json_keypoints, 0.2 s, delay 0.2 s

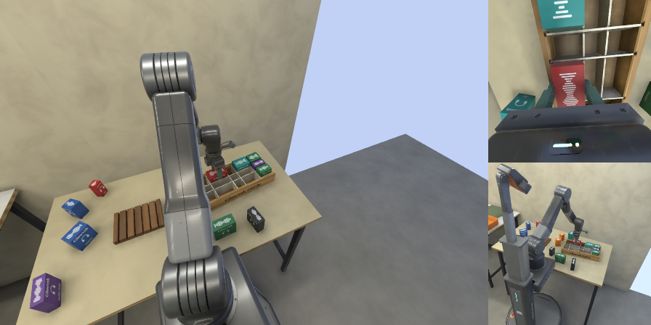R 537 -200 79, 0 0 -100, -100 -8 0, 54. Base. Camera -94 -37 769, 64 -32 -70, -44 -90 0
{"arm": {"points": [536.8, -200.5, 199.4, 573.5, -197.0, 79.4, 499.6, -203.2, 79.5]}, "base": [0.0, 0.0, 0.000]}

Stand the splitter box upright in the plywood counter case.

{"arm": {"points": [537.4, -200.7, 197.6, 581.4, -196.5, 77.4, 492.5, -204.0, 77.7]}, "base": [-0.1, 0.0, 0.000]}
